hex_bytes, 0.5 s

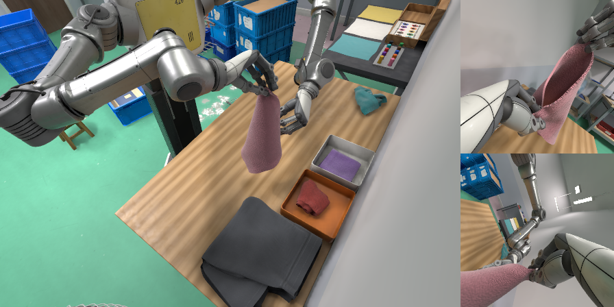R 66 365 500, 70 71 2, 39 -40 83, 0, tips 17 42 135, 27 54 136, 6 54 137, -11 51 132. L 99 540 541, -84 51 -16, -19 0 98, 0, tips 17 -41 135, 24 -56 136, 6 -56 136, -11 -52 132. Base. Camera 1601, -5 78 63, 100 7 0

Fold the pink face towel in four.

8177C6804B067A5991FFB8008008008008008008008008008008008007F489573E8D1706780FFF800800800800800800800800800800800800800800800
